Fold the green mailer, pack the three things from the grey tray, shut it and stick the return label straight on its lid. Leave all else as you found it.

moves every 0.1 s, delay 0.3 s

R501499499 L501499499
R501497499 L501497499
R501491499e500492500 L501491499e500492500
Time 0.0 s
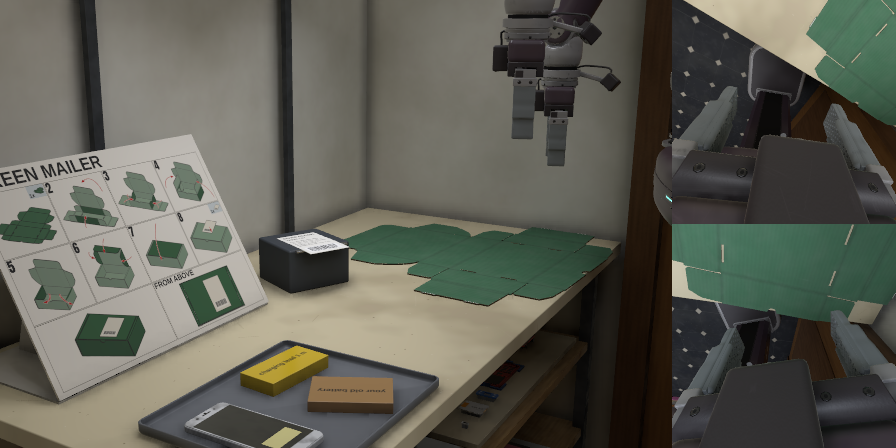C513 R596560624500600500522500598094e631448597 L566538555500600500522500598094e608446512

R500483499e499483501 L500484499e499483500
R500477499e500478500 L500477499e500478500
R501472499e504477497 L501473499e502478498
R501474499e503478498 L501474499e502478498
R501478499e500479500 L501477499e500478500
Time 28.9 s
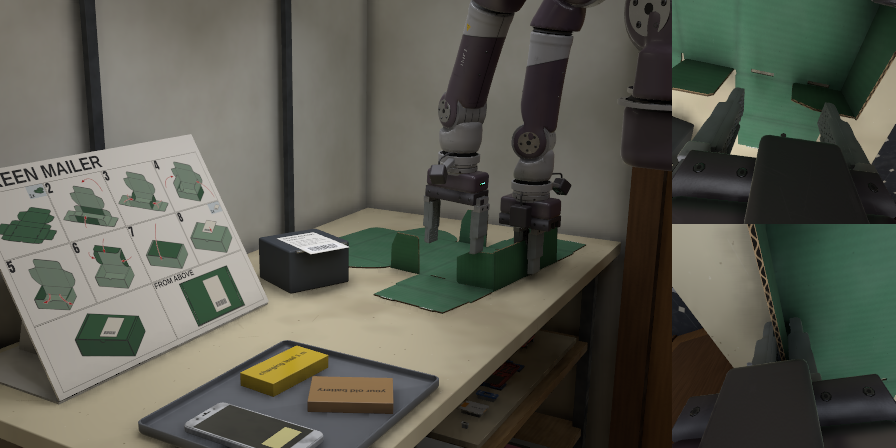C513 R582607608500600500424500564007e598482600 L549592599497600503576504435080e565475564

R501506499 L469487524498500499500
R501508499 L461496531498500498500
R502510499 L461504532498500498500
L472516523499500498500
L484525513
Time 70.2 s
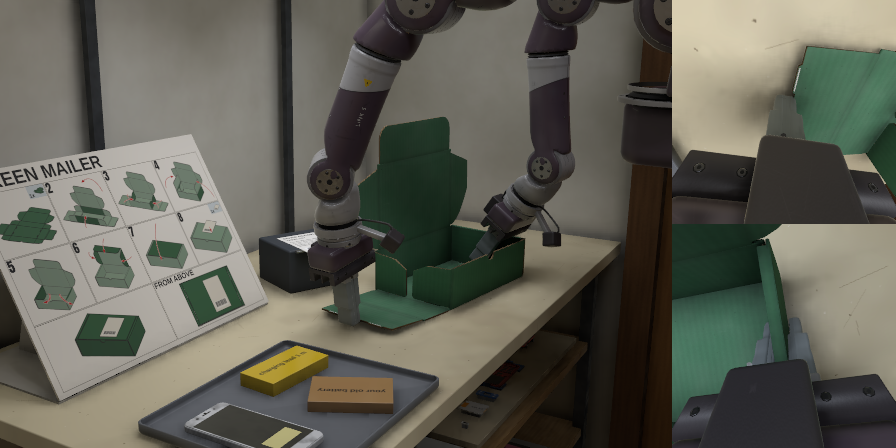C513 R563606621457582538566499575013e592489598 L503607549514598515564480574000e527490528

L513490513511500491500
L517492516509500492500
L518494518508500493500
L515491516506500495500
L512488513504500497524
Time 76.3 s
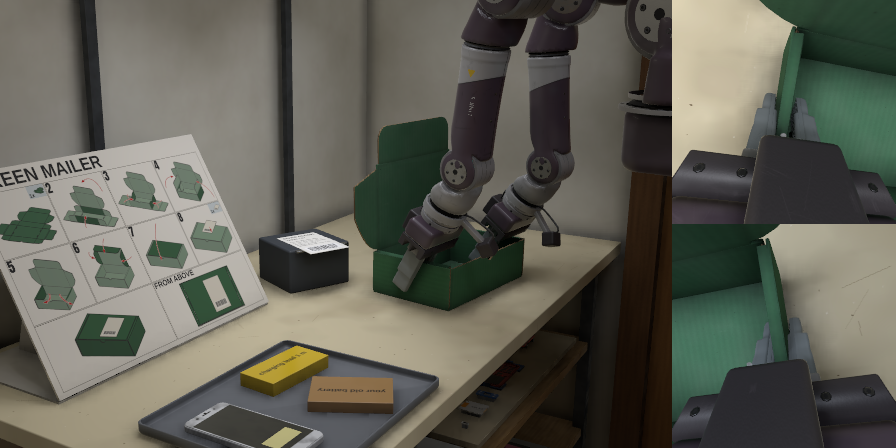C513 R563606621457582537565500576013e592489598 L526602579463587534566499575017e559486544

hold
hold
L501504500500500501508
L501506499
L501509499
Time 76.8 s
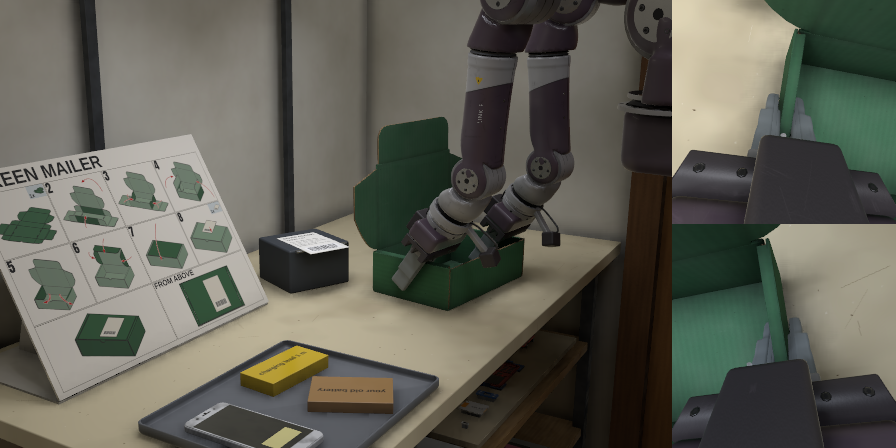C513 R563606621457582537566500575013e592489598 L525602579457582538566500575013e560488544

L501512499
L501515499
L501516499
L501513499
L500512498
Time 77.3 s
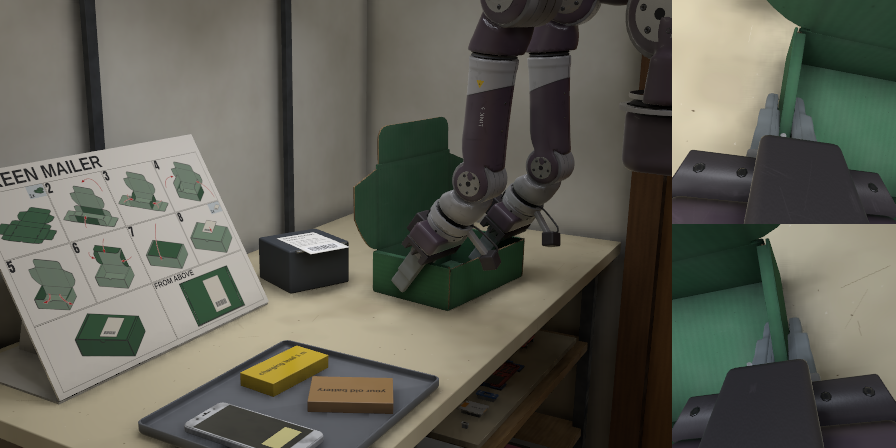C513 R563606621457582537566500575013e592489598 L525603579456581538566500575014e560490545

L500512498
L500512499
hold
hold
L500511499
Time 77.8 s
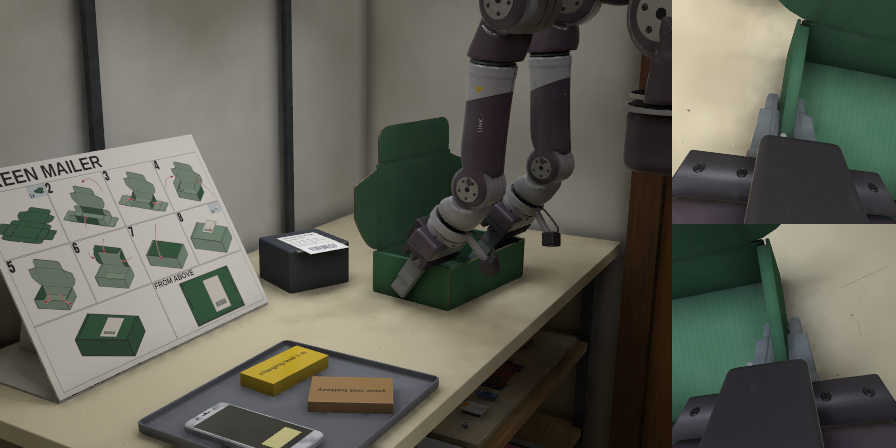C513 R563606621457582537566500575013e592489598 L525605579457582538566500575014e560491545

hold
Le496510505
L500511499
hold
hold
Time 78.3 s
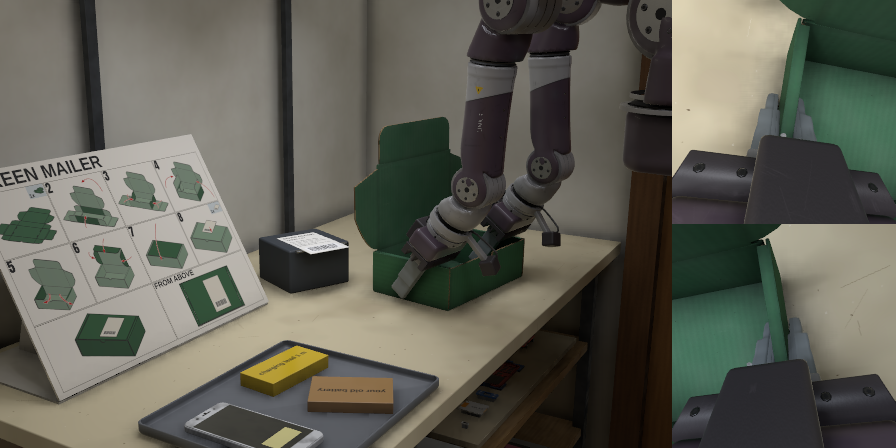C513 R563606621457582537566500575013e592489598 L525605579457582537566501575014e560491545

hold
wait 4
R500501502502500502513 L500504499501500501512
R499496503501501501500 L500498499500500500500
R500490503496501497500 L501491499497500495500
R502485500490500492500 L501484499493501490500
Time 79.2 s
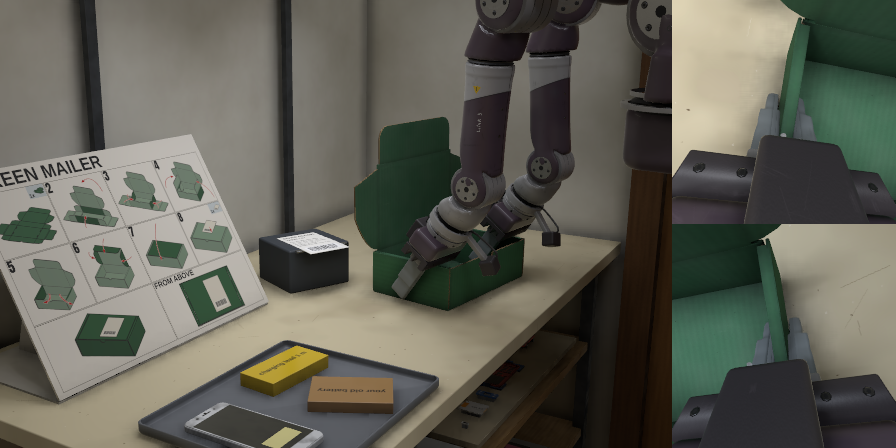C513 R563605621457582537566500575026e592489598 L525605579457582537566500575025e559491546

R503481497486499489500 L503481498490501486500
R504480496485499488500 L504480498489500484500
R504480497486499487500 L503481498488500484500
R503482498487499486500 L503482498488501485500
R501485499490499487500 L504486499490501488500
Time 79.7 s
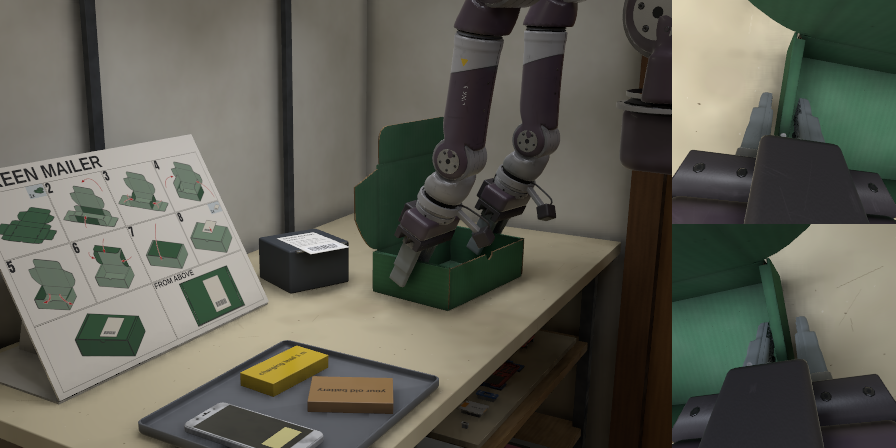C513 R563599622467591524566504575026e594480601 L526599579471592527566499575026e557482545

R502489499493500489500 L503490498491500491500
R503491498495500490500 L503492496491499493500
R504488498496499491500 L501488494492499495540
R506477501498497495500 L498477490496500496540
R508470506500493500500 L492472480498500498540
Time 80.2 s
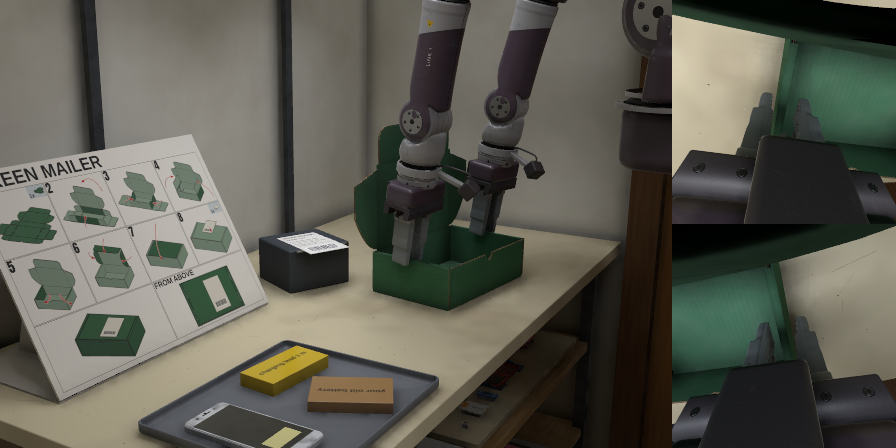C513 R564591621490599506566503575026e596470603 L527591578493599508566499575026e548469553

R512473510501483503500 L484480462499499499520
R516481513501474504500 L477492446499498499500
R518487515501470504500 L473498439499498499500
R518489516501469504500 L473499438499498500500
R519489516502469505500 L473499438499498500500
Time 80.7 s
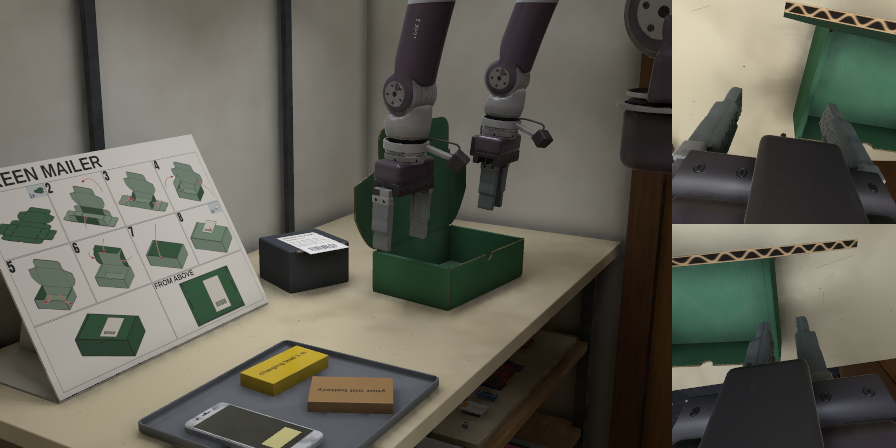C513 R569579625489599503547502588026e602460605 L521582563497600504565499576085e542460543

R519488517502469505500 L474498438498498500500
R517488518502469505500 L474498437498498500500
R512488520502469504518 L474499438498498500500
R503489521502469504500 L473499438498497499500
R495490522502469504500 L473499438
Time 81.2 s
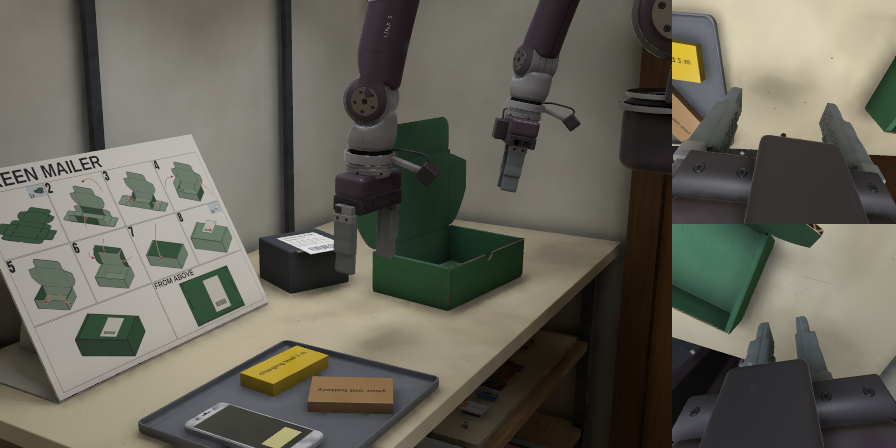C513 R578573634480598498493501600026e615456612 L506581531498600503562499578085e530459520

R489492522502469505500 L473499438499498500500
R484492521502470505500 L473499438498498500500
R481493517502472505500 L473498438498498500500
R479494511502477504500 L474498439498498500500
R479497503501487502500 L473498438498497500500
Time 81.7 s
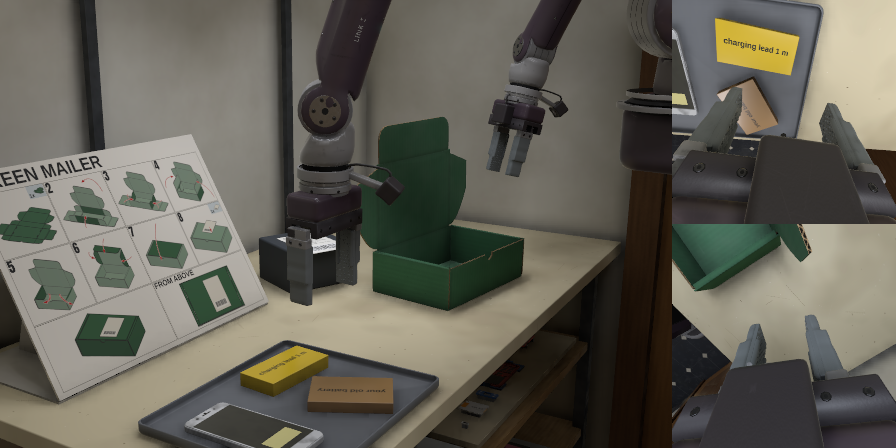C513 R576569644477597489445496583044e618458617 L492581502499600502559499580085e525461501

R482498497 L475503441
R490499496 L480515453499498500500
R498500498500501501500 L487524468
L495525485498499500500
L499519496
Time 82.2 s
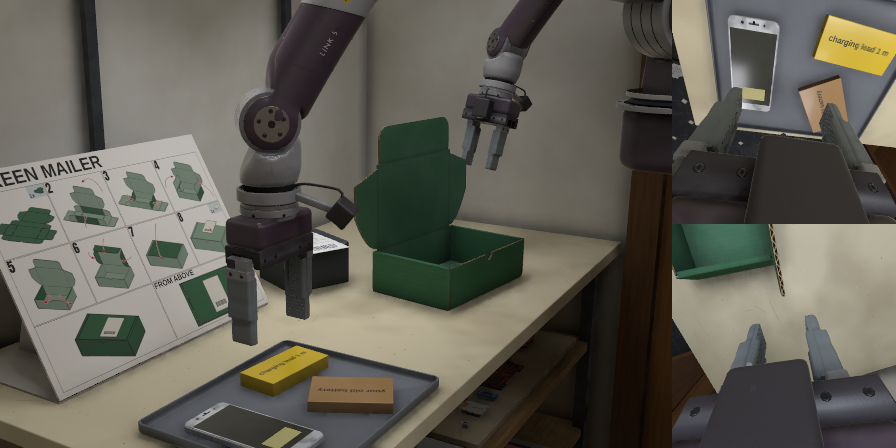C513 R565567647477596485425492565044e613464619 L477583469501600500556499583085e522474479

L501510500
R501499500 L501503500
hold
hold
hold
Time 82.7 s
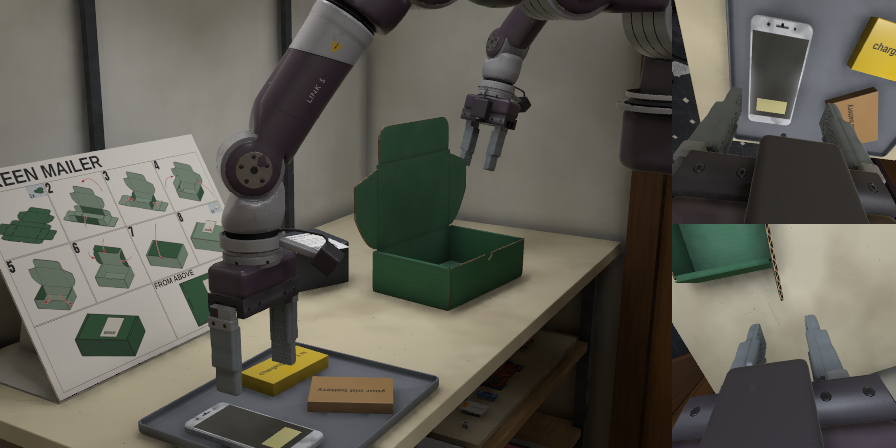C513 R565567647476596485425492566044e614464619 L475592465501600499555501583085e521483477

hold
R503500501
R504500502
hold
R502499500
hold
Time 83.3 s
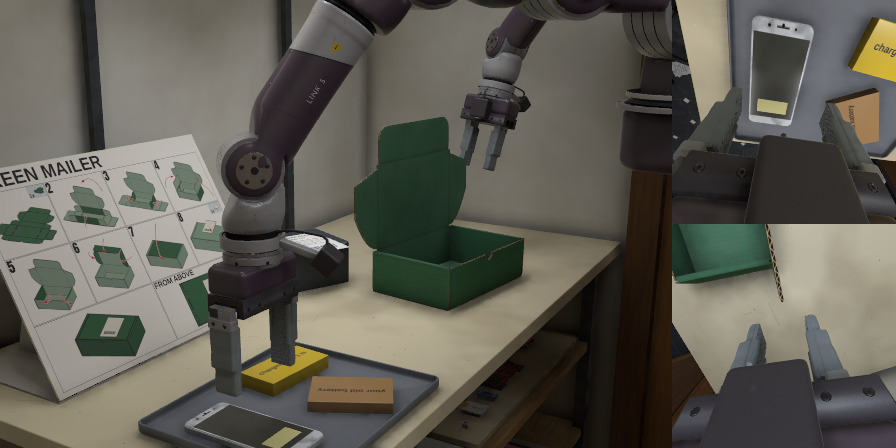C513 R565567647476596485425492566044e614464619 L475592465501600499555501583085e521483477

hold
L501507498501499501460
L500515496501499501460
L500521494500499500460
L500521494500499500460
L500517495500499501471
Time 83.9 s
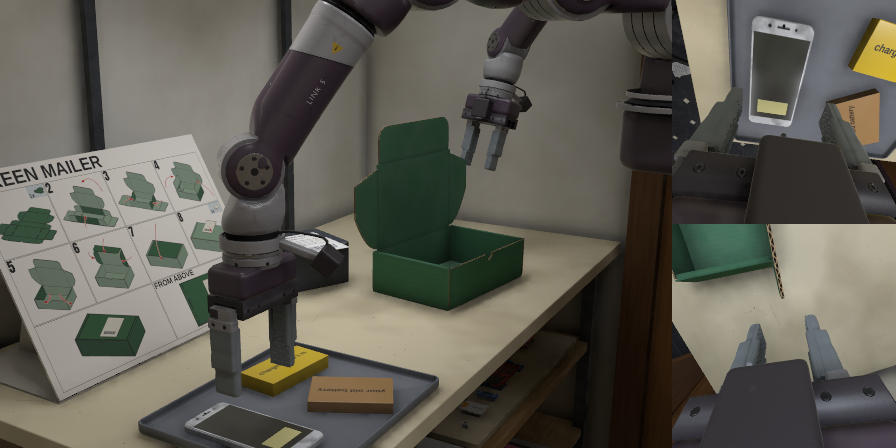C513 R566567647476596485425492566044e614464619 L475593465500600499555501584070e520484476

L500512497
L501509498
L502508499
L501506500
L501505500
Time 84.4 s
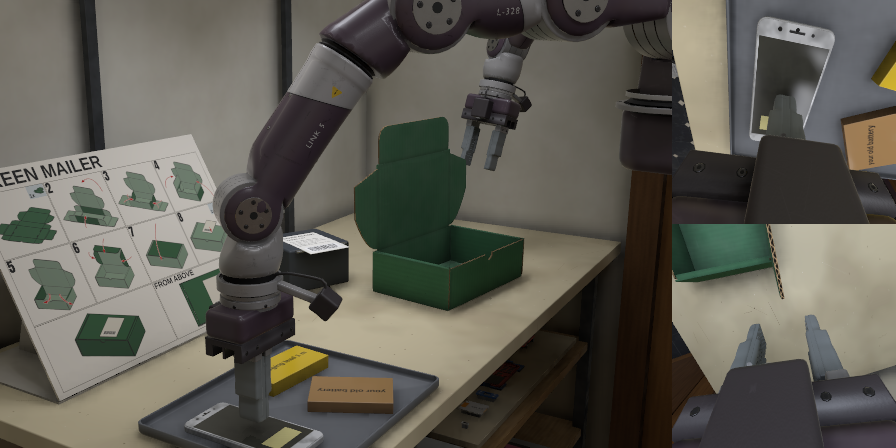C513 R566567647476596485425492566044e614464619 L474603462500600500554500584000e520495475

L501502500
hold
L502502501
L503502503
L504502504
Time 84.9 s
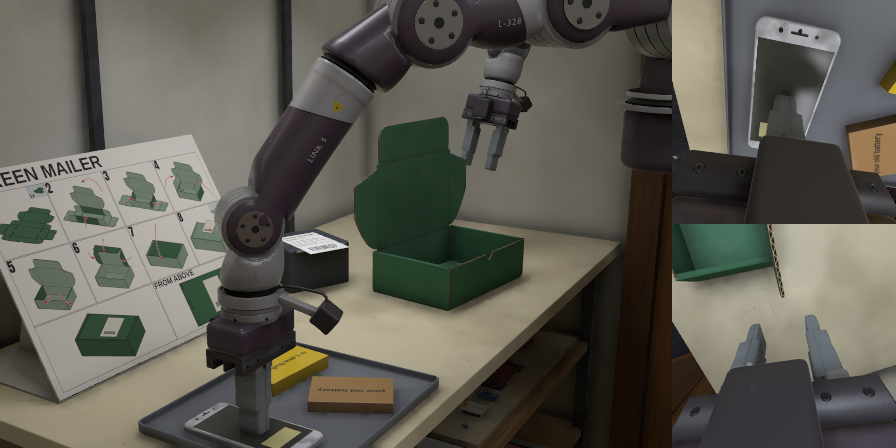C513 R566567647476596485425492566044e614464619 L474606462500600500554501584000e520498475

L505502504
L505502504
L505501505
L504499504
L503494502
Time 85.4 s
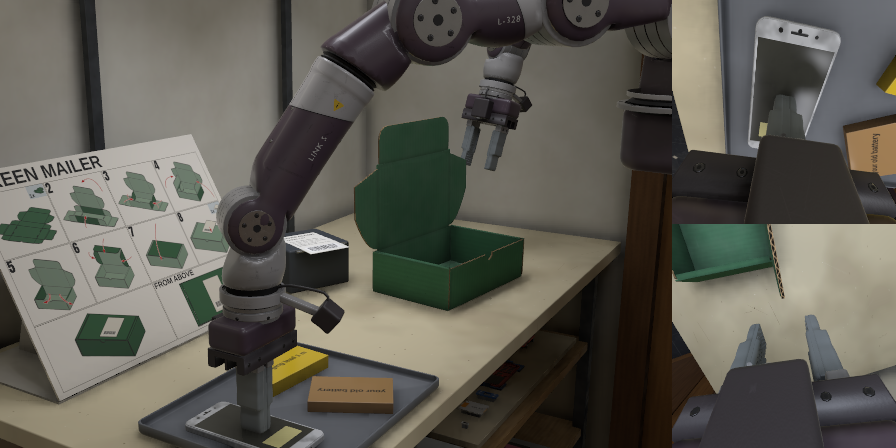C513 R566567647476596485425492566044e614464619 L475606463499600499553501584000e520496475

L501486500
L501478499
L502475500
L503474502501500500540
L502478502501500500540
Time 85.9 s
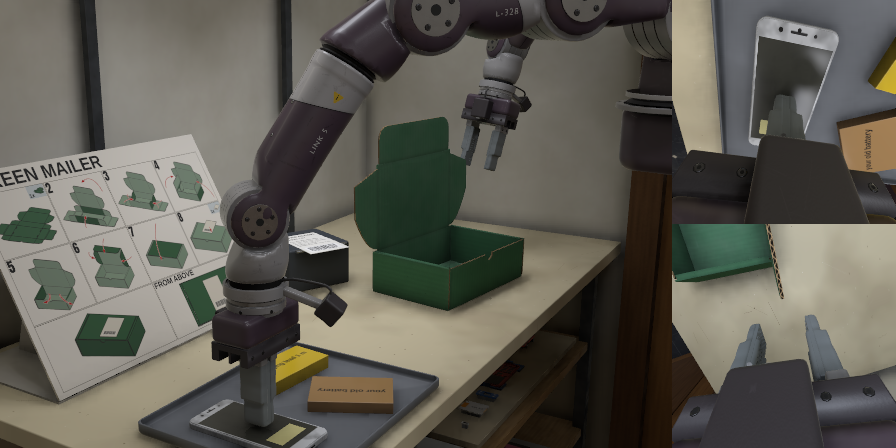C513 R565567647476596485425492566044e614464619 L475603464500600499554501584000e520493476

L502485501500500500540
L501492500500500499540
L501496500500500499540
L502499500500500500514
hold
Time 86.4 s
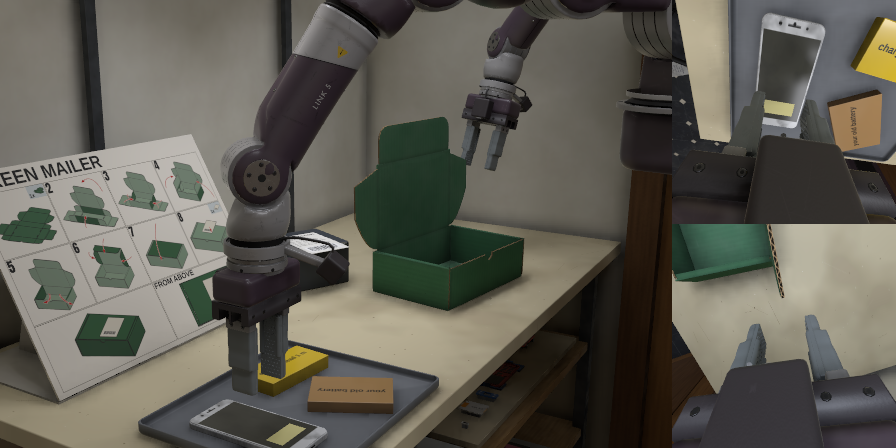C513 R566567647476596485425492566044e614464619 L476592465499600500554501584055e521483476

hold
hold
hold
L501510501
L501521502
L501528502
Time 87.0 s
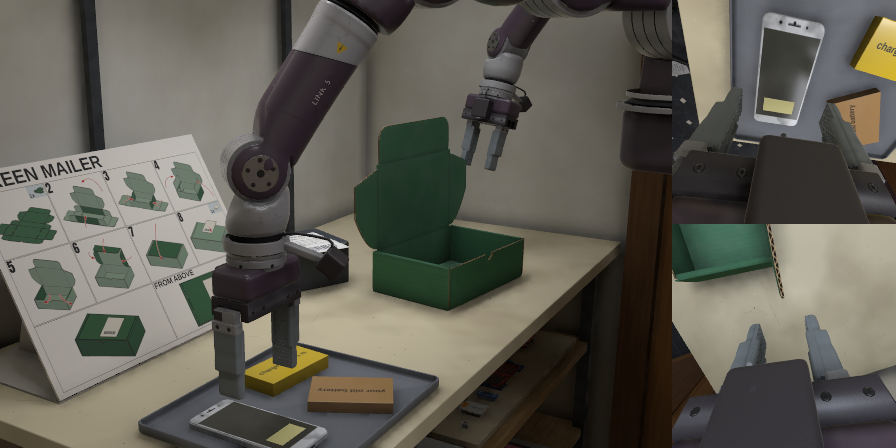C513 R566567647476596485425492566044e614464619 L476592464500600500554500584084e521483476

L501528501500500500500
L501523500
L501516500
L501507500
L501502500500500501478
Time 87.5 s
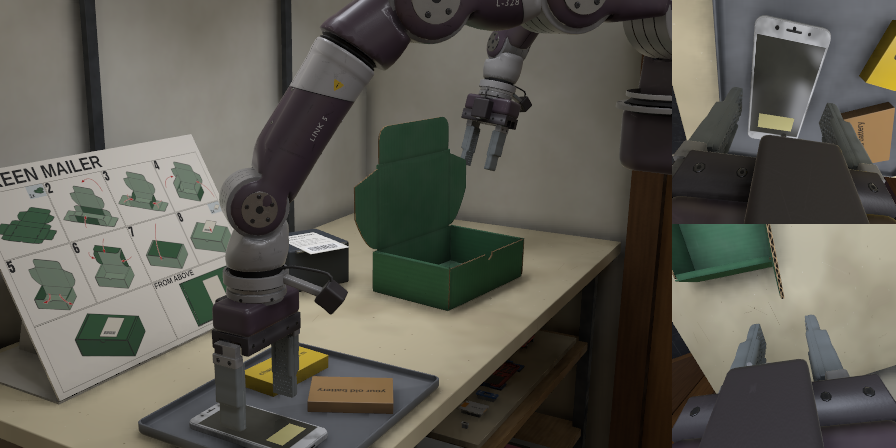C513 R565567647476596485425492566044e614464619 L476604465501600500554500584084e520495476

L501499499
L500499498
L500498498
hold
hold
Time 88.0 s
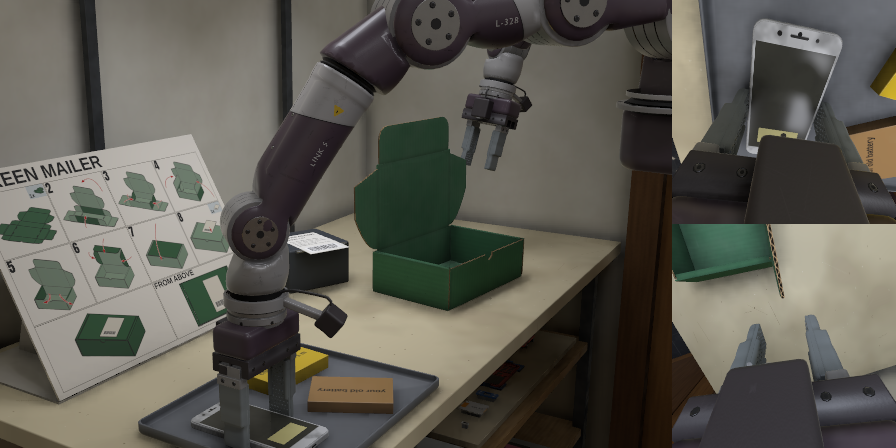C513 R566567647476596485425492566044e614464619 L476608465500600500554500584069e520498476

L501498500500500500490
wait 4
L502498500
L502497500
hold
hold
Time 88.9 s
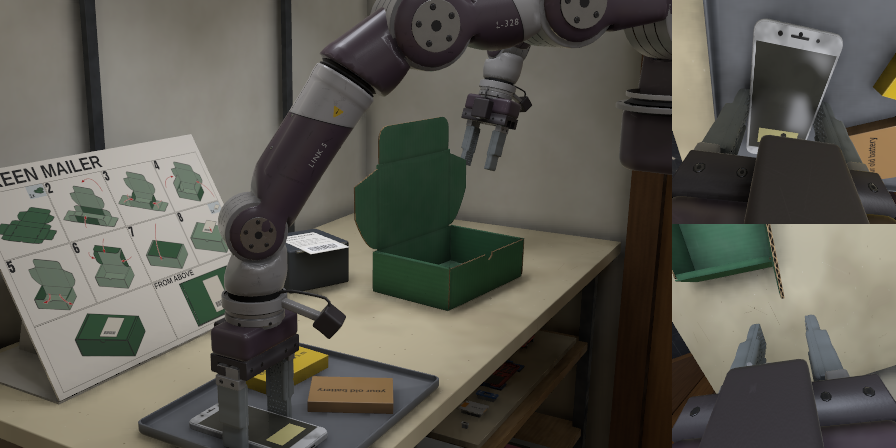C513 R566567647476596485425492566044e614464619 L475608464500600500554500584069e520498476

hold
L501484500
L502468500
L502453502
L506447507500501500500
L512451521500506499500
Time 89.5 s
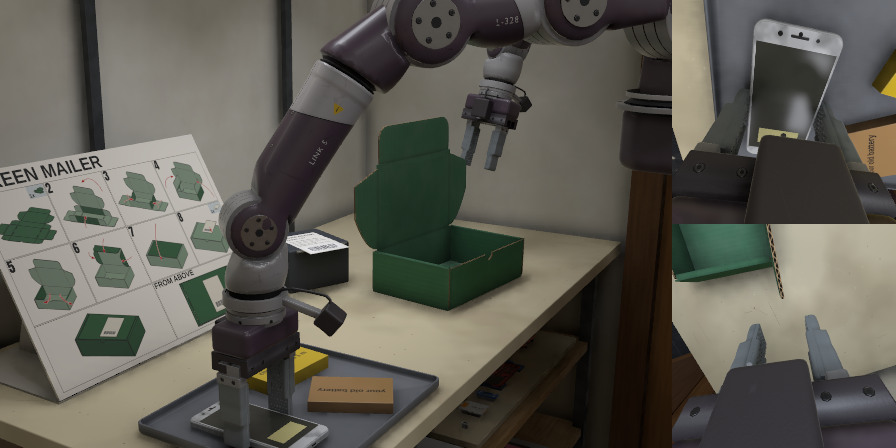C513 R565567647476596485425492566044e614464619 L475606464500600500554500584069e520496475

L519463535500511499500
L525480545500515499500
L528491550501518499500
L529497552501520499500
L529498552501520500500
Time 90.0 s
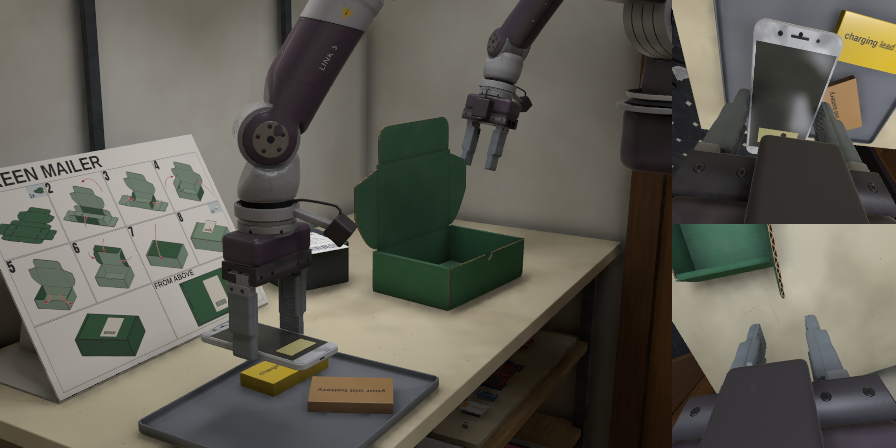C513 R566567647476596485425492566044e614464619 L480583472500600500560501580069e523471481

L530499552500520500500
L530499552500520500500
L529498552501520499500
L529498553501520499500
L529499552501520500500
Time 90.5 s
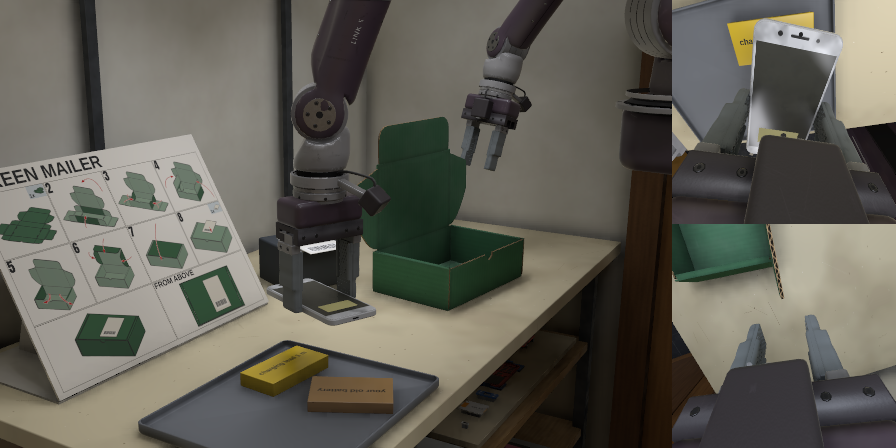C513 R566567647476596485425492566044e614464619 L495581501499600499586501552069e527461502

L529499551501520500500
L529499552501520500500
L529499552500520499500
L529499552500520499500
L529499552501520500500
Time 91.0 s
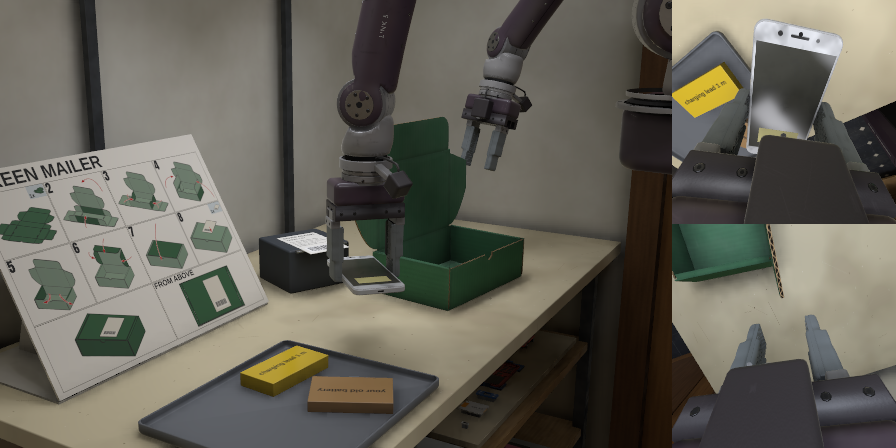C513 R566567647476596485425492566044e614464619 L510581528499600500598501518069e533458522

L529499552501520500500
L528499552501520500500
L528499552501520499500
L528499552501520499500
L528499552501520500500
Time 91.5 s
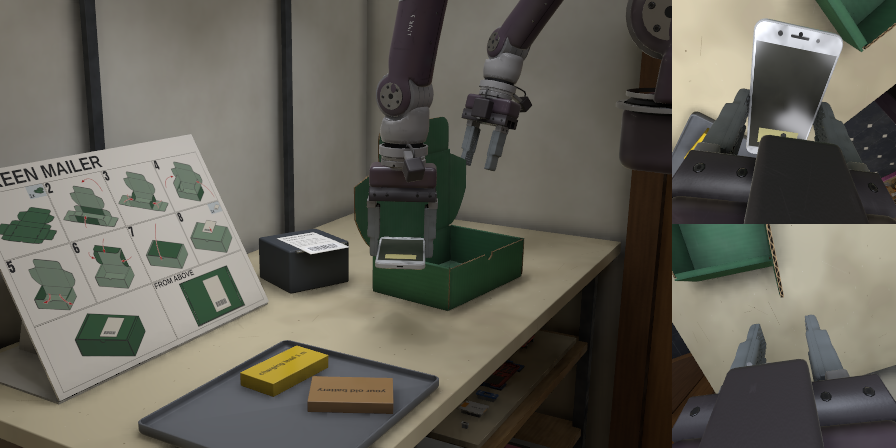C513 R566567648476596485425492566044e614464619 L525582556499600499598500482069e545459542

L528500551501520500500
L528502551501520500500
L527509549501519499500
L522524540501514499500
L515539527501507500500
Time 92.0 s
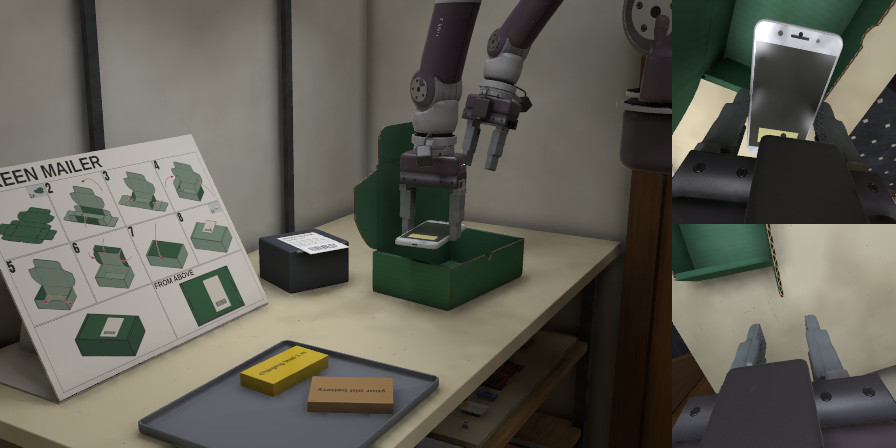C513 R566567648476596485425492566044e614464619 L539582582499600499586500448069e559463557

L508546513
L503543504502501500500
L501533500
L500522498501500500513
L500511499
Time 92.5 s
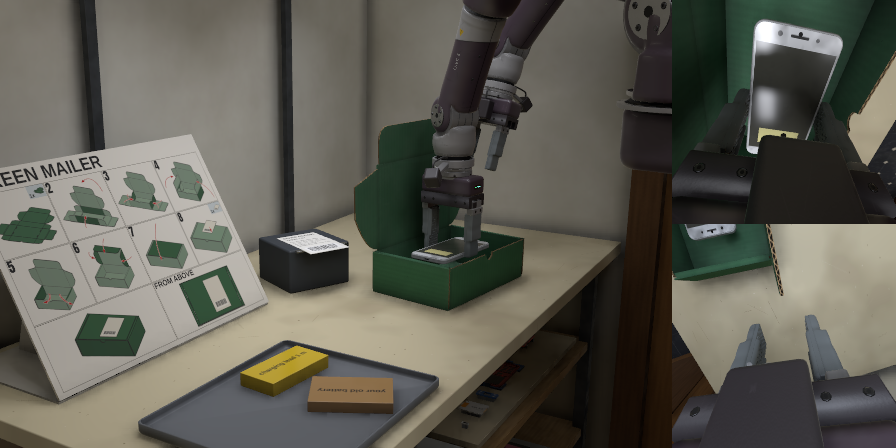C513 R566567648476596485425492566044e614464619 L548599598500600499576499435069e563483567

hold
hold
hold
hold
hold
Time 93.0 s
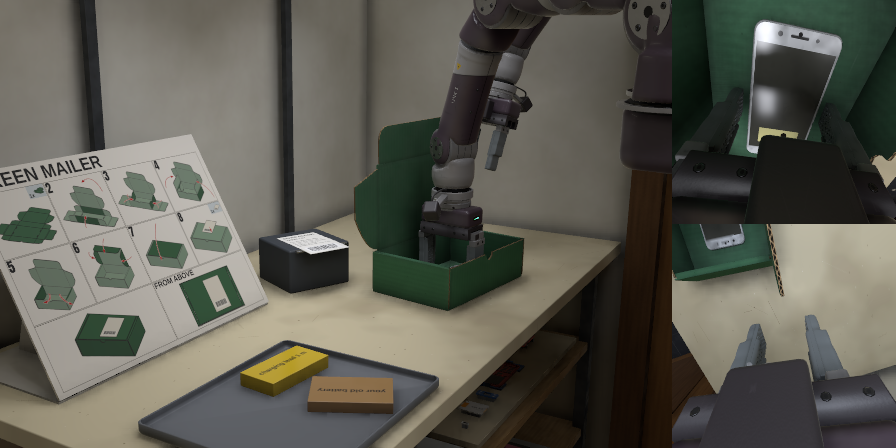C513 R566567648476596485425492566044e614464619 L548608598500600500576500435082e562489567

L500499498
L499500497
hold
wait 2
L501484499
L501466499
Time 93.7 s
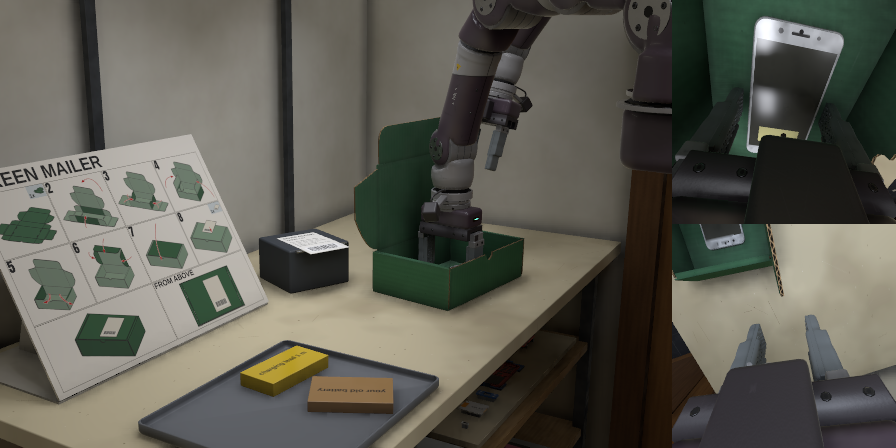C513 R566567648476596485425492566044e614464619 L548608598500600500576500435082e562489567

L500450496500501500500
L498443490500499500508
L491453475500490500500
L484469458499480500500
L480486447499473499500
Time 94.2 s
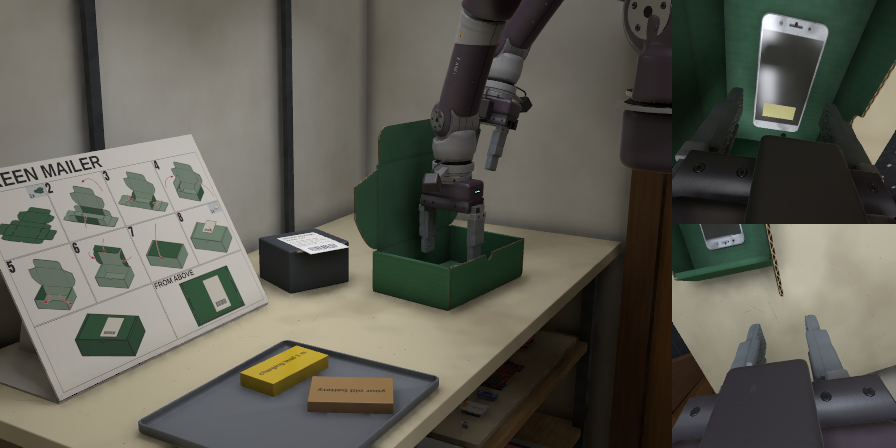C513 R566567648476596485425492566044e614464619 L547593597500600500575500434082e563478565

L479494444499470500500
L479498443499470500500
L479499444499470500500
L479499443499469500500
L480499443499470500500
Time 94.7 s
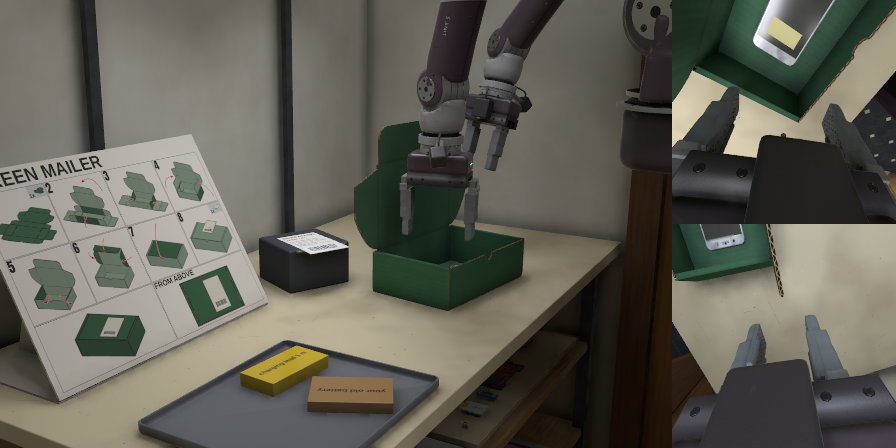C513 R566567648476596485425492566044e614464619 L538582574500600501595501470090e556461553

L480498443500470500500
L479498443500469500500
L479499444499469500500
L479499444499470500500
L479499444499470500500
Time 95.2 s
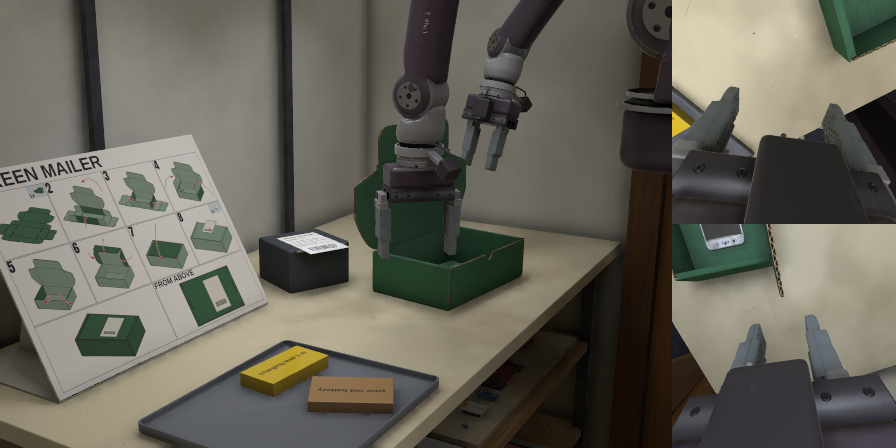C513 R566567648476596485425492566044e614464619 L526581545500600501597500524090e543457536

L480499443499470500500
L480499443499469500500
L479498444499469501500
L479499444499470501500
L480501446499470500500
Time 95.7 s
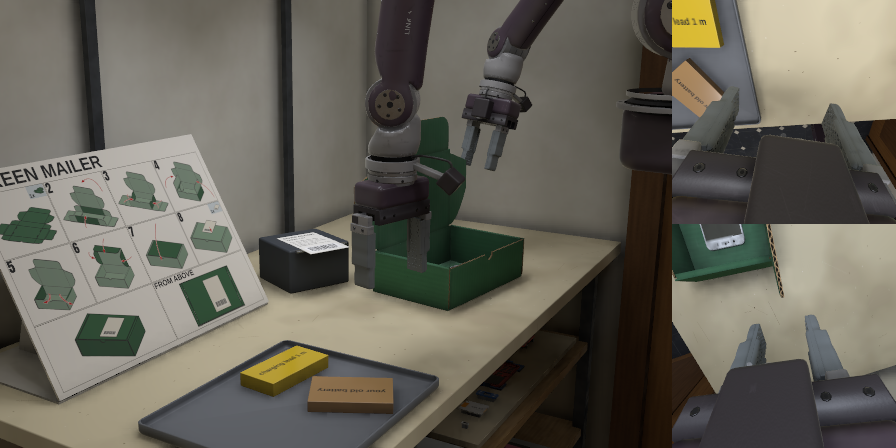C513 R566567647476596485425492566044e614464619 L515581517500600501570499571090e533456514

L484512453499471500500
L488523465499475500500
L493526480499481500500
L498521492499486501500
L501512498
